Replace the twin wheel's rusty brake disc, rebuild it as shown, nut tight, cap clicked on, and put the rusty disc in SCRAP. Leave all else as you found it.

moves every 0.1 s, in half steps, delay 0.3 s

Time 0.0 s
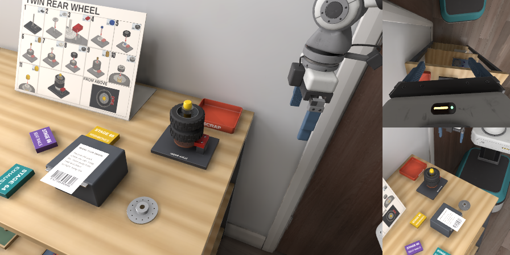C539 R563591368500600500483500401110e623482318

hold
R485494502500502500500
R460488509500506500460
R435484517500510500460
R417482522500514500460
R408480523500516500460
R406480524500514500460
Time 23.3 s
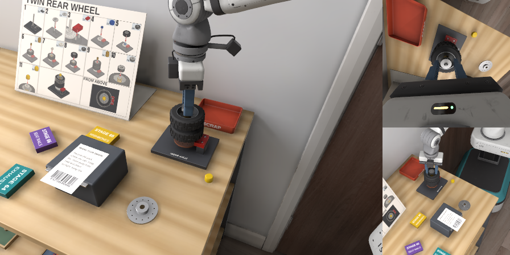C539 R504596383500600499497499400036e581511339

R500500500500610500500
R500498500498612501500
R500498500498612501500
R500500500500610500500
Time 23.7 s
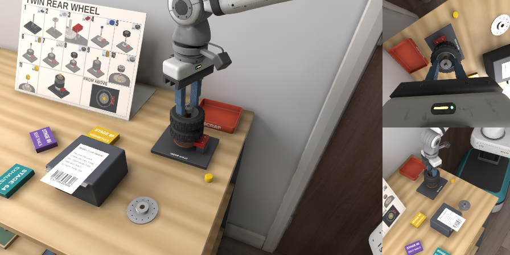C539 R504596383500600500424500435036e581511338

R500500500500610500500
R500500500500610500500
R502500499500610500500
R502500499500610500500
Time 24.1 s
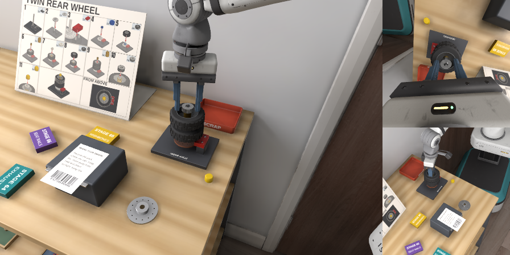C539 R504596383500600500401500513036e581511339

R500498500501610502500
R500498500501610502500
R500500500498610501500
R500500500498604501500
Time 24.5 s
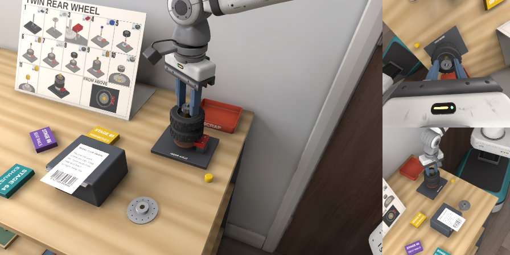C539 R504596383500600500443500582036e581511338

R500500500500564500500
R500500500500522500500
R500500500
R500500500500500500464
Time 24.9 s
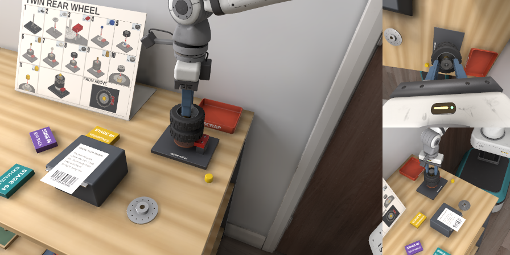C539 R504596383500600500521500598036e581511339

hold
hold
hold
hold
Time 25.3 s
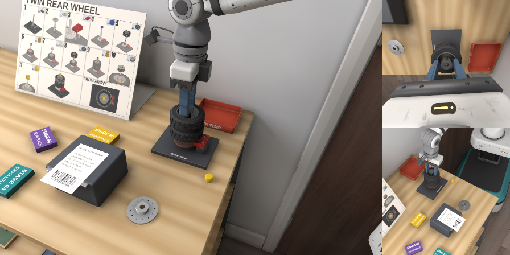C539 R504596383500600500531500595033e581511339

hold
R502498499500454500500
R502498499500406500500
R500498500500390500500
R500500500500390500500
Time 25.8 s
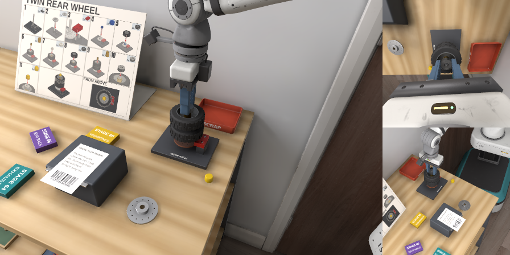C539 R504596383500600500531500595026e581511338

R500500500500390500500
R500500500502390499500
R500500500502390499500
R500500500500388500500
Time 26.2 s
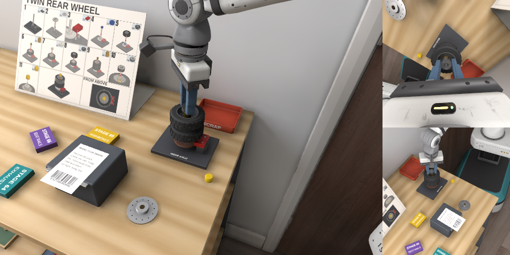C539 R504596383500600500457500590026e581511339

R500500500500388500500
R500500500500390500500
R500500500500390500500
R500500500500390500500
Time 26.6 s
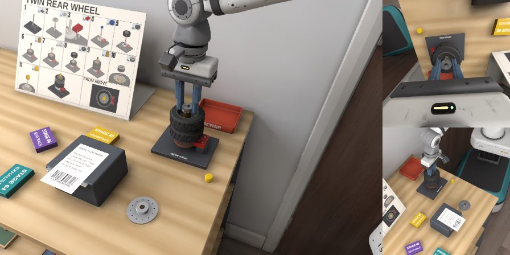C539 R504596383500600500404500528026e581511339

R498500501500390500500
R498500501500390500500
R498500501501388502500
R497500499501388502500
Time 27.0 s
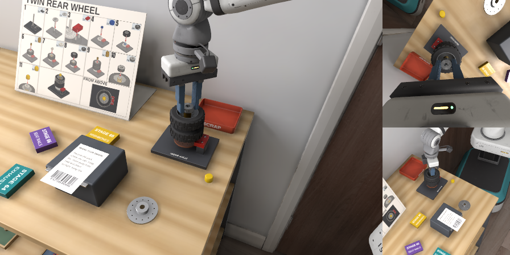C539 R504596383500600500415500448026e581511339

R497500499500390500500
R497500499500390500500
R497500499501390502500
R497500499501388502500
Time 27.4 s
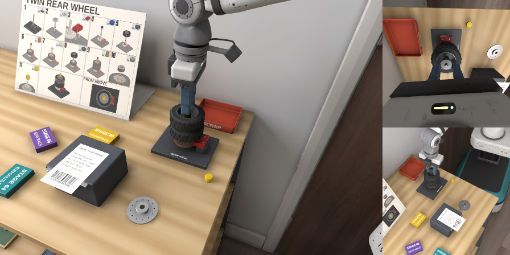C539 R504596383500600500482500402026e581511339

R499500498501388502500
R499500498501390502500
R499500498500390500500
R499500498500390500500
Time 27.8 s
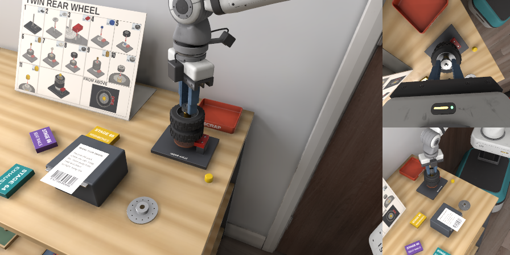C539 R504596383500600499561499421026e581511339

R499502498501390502500
R499502498501388502500
R499502498500388500500
R499502498500398500510
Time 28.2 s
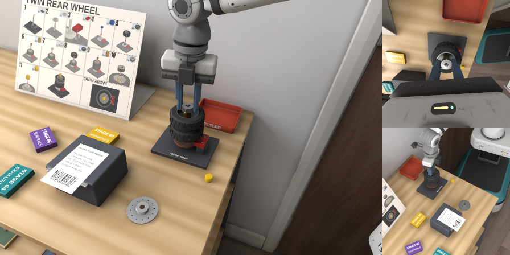C539 R504596383500600499600500492026e581511339

R499500498500436500500
R499500498500484500500
R502498499500542500500
R503498501500588500500
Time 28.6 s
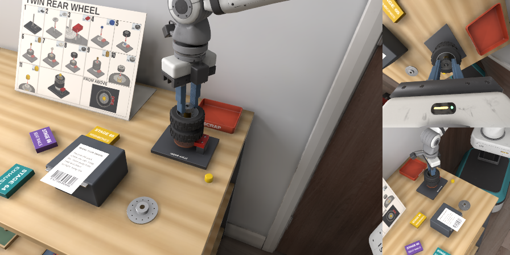C539 R504596383500600500574500567026e581511339

R500498500500608500500
R500500500500612500500
R500500500500612500500
R500500500500610500500
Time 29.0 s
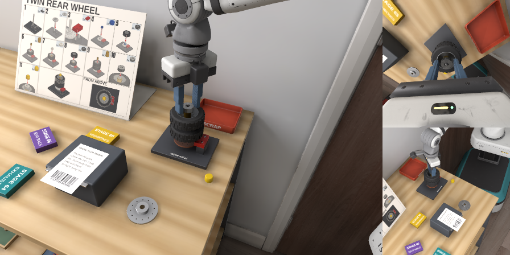C539 R504596383500600500588500548036e581511338

R500500500500610500500
R500500500500610500500
R500498500500610500500
R500498500500610500500
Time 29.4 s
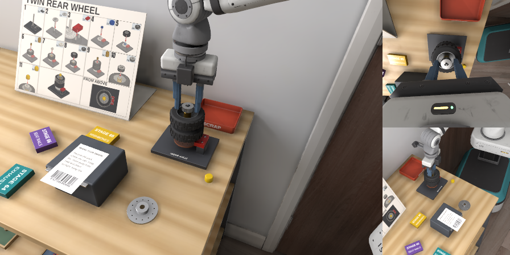C539 R504596383500600500594500467036e581511338

R500500500498610501500
R500500500498610501500
R500500500500612500500
R502500499500612500500
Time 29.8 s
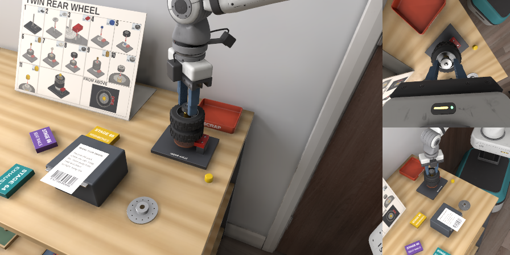C539 R504596383500600500539500408036e581511338

R502500499500610500500
R501498502500610500500
R500498500500610500500
R500500500498610501500
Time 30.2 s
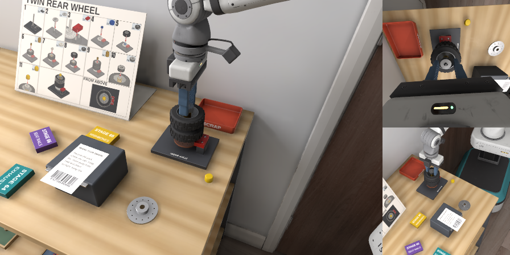C539 R504596383500600500457500410036e581511338

R500500500498610501500
R500500500500610500500
R500500500500610500500
R500500500500610500500
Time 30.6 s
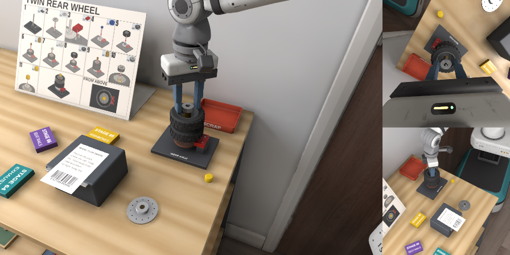C539 R504596383500600500404500471036e581511338

R500500500500612500500
R500498500500612500500
R500498500500610500500
R500500500501602502500
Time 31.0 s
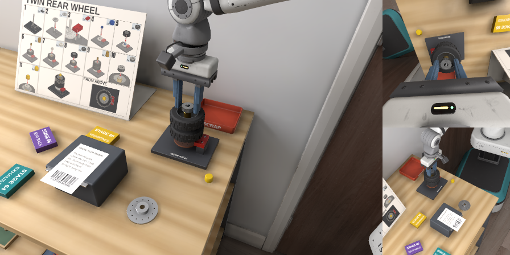C539 R504596383500600500414500552036e581511339

R500500500501564502500
hold
hold
R500500500500500500464
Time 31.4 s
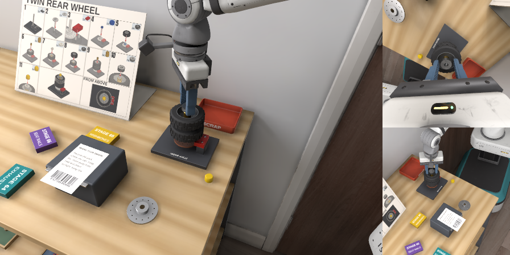C539 R504596383500600500479500598036e581511338

hold
hold
hold
hold
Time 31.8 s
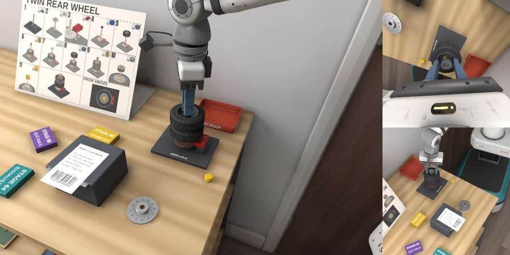C539 R504596383500600500489500599036e581511338

hold
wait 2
R502500499500454500500
R502500499500406500500
R502500499500390500500
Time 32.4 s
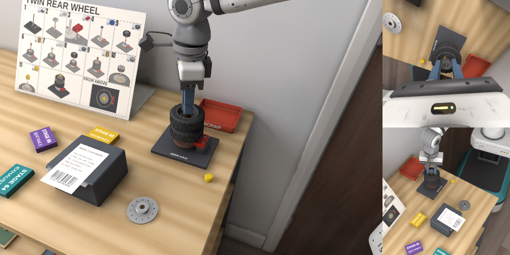C539 R504596383500600500489500599026e581511338

R500500500500390500500
R500500500500390500500
R500500500502390499500
R500500500502390499500
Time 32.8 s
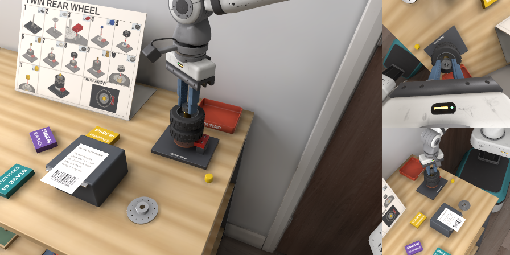C539 R504596383500600500431500572026e581511338

R500500500500390500500
R500500500500388500500
R498500501502388499500
R498500501502390499500
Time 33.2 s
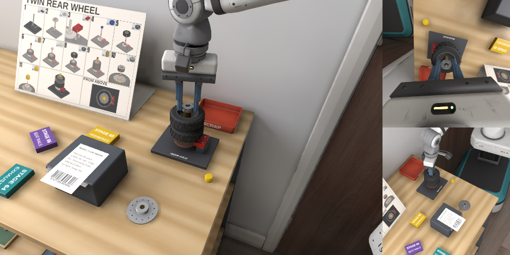C539 R504596383500600500400500497026e581511338

R498500501500390500500
R498500501500390500500
R497500499503390501500
R497500499503388501500
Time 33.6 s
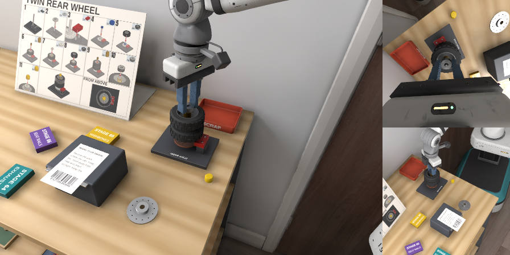C539 R504596383500600500435500424026e581511338

R497500499500388500500
R497500499500390500500
R497500499501390502500
R497500499501390502500
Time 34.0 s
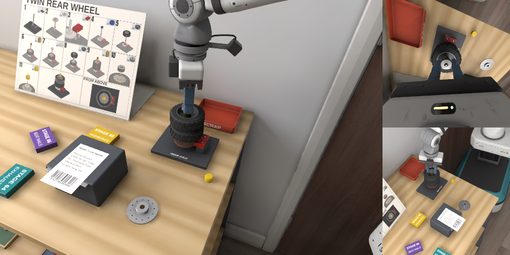C539 R504596383500600500514500401026e581511338

R499502498502390499500
R499502498503388501500
R499502498500388500500
R499502498500390500500
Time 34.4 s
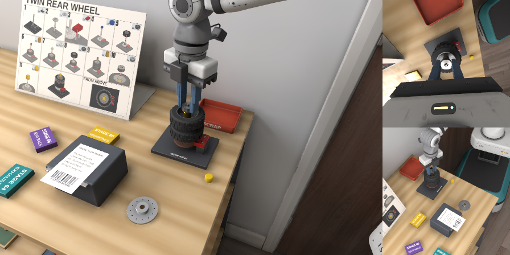C539 R504596383500600499582500443026e581511339

R499502498500390500500
R499502498500390500500
R501502497500396500510
R501500497500436500500
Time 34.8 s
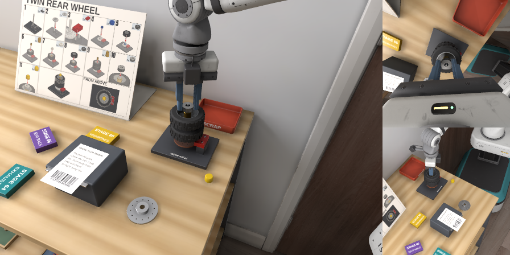C539 R504596383500600500597500523026e581511338

R501498497500484500500
R500498500500542500500
R500500500500588500500
R500500500500608500500
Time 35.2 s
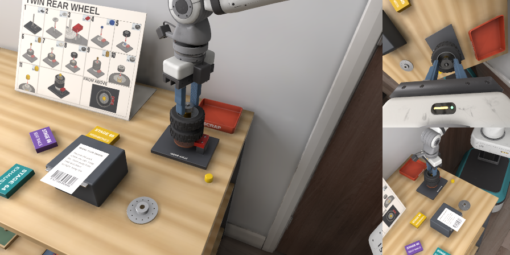C539 R504596383500600500568500574036e581511338

R500498500498612501500
R500498500498610501500
R501500502500610500500
R500500500500610500500
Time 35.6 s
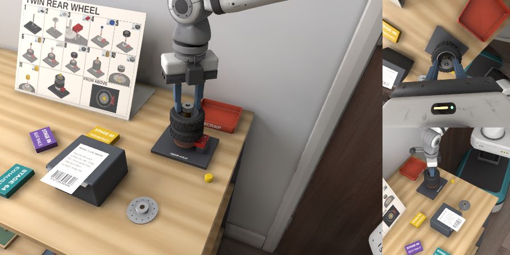C539 R504596383500600500598500519036e581511338

R500500500500610500500
R500500500500612500500
R500500500500612500500
R500500500498610501500
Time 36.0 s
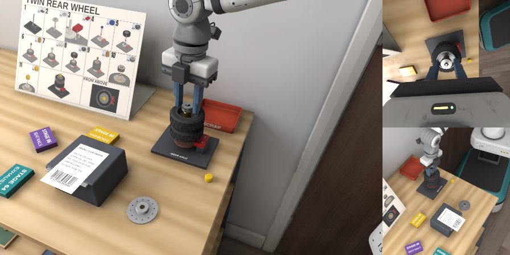C539 R504596383500600500580500440036e581511338

R500498500498610501500
R502498499500610500500
R502500499500610500500
R500500500498610501500
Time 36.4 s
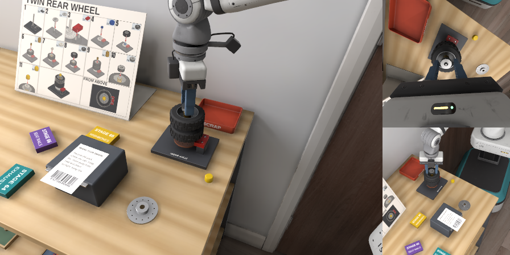C539 R504596383500600500508500400036e581511338

R501500502498610501500
R500500500500610500500
R500500500500610500500
R500500500498612501500
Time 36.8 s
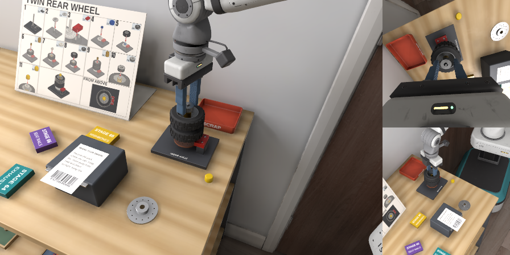C539 R504596383500600500431500427036e582511338

R500498500498612501500
R500498500500610500500
R500500500500610500500
R500500500498610501500
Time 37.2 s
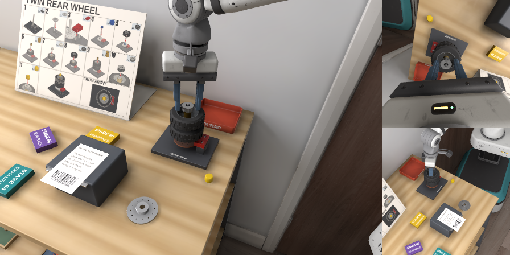C539 R504596383500600500400500503036e581511338

R500500500498610501500
R500500500500610500500
R500500500500602500500
R500498500500564500500
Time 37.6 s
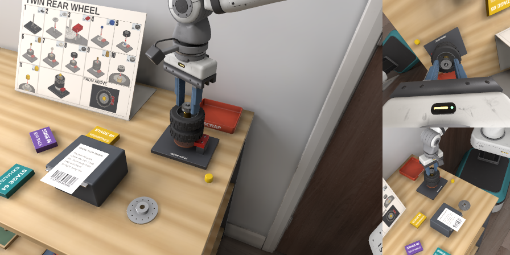C539 R504596383500600499435500576036e581511338

R502498499500524500500
hold
R500500500500498500464
hold
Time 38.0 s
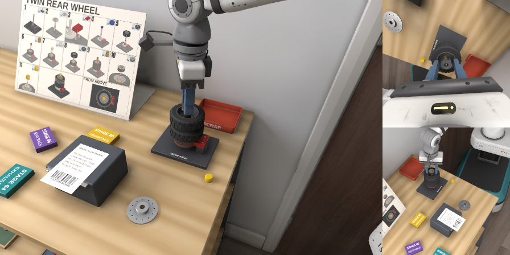C539 R504596383500600500489500599036e581511338

hold
hold
hold
hold
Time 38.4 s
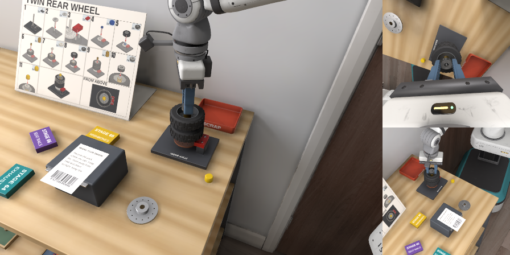C539 R504596383500600500489500599027e581511338

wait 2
R500500500500454500500
R500500500500408500500
R500500500500392500500
R500500500500390500500
R500500500501388502500
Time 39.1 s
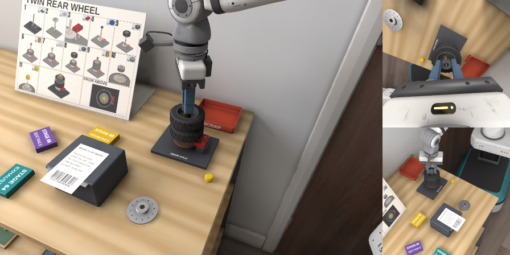C539 R504596383500600500475500597026e581511338

R500500500501390502500
R500500500502390499500
R500500500502390499500
R500500500500390500500
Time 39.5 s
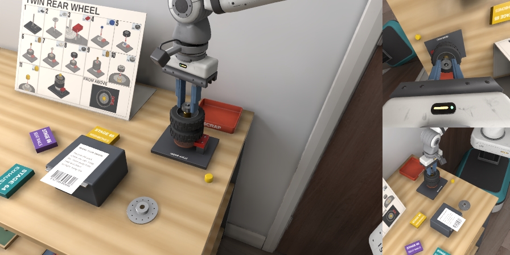C539 R504596383500600499412500547026e581511338

R500500500500388500500
R498500501500388500500
R498500501500390500500
R498500501501390502500
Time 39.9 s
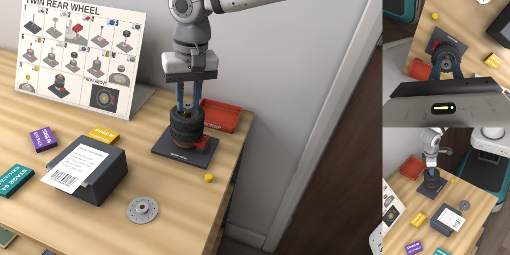C539 R504596383500600500406500467026e581511338

R497500499501390502500
R497500499500390500500
R497500499500388500500
R497500499501388502500
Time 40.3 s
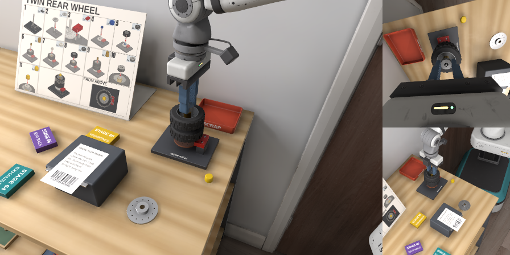C539 R504596383500600500462500407026e581511338

R497500499501390502500
R499500498501390502500
R499500498500396500500
R499496498500436500500
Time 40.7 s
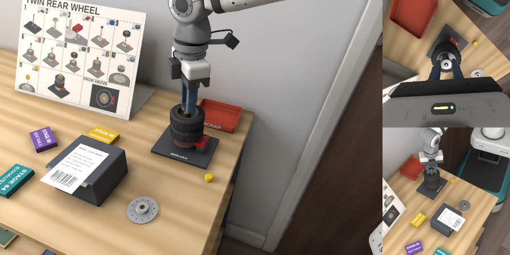C539 R504596383500600500544500410026e581511339

R499492498500478500500
R499492498
hold
hold
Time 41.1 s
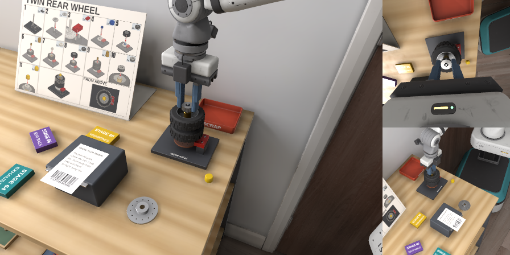C539 R504595383500600500591500458026e581511338

R500472500
R499450503
R496454517500510500500
R487476536500520500500
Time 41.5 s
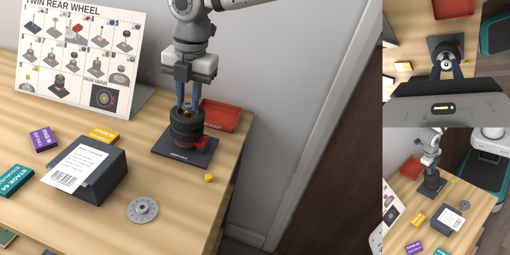C539 R504595383500600500592500460026e582511338

R483506551500526500500
R483530558500530500500
R481546559500534500500
R480552555500534500500
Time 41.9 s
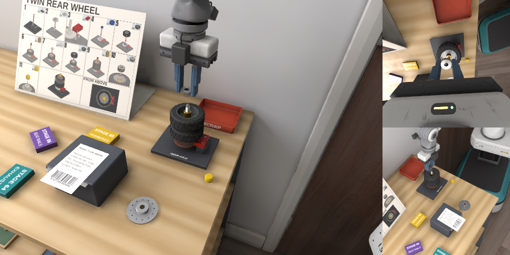C539 R502586387500600500588500453026e581512340

R484554550501534502500
R485558547501534502500
R486562542500532500500
R487566539500532500500
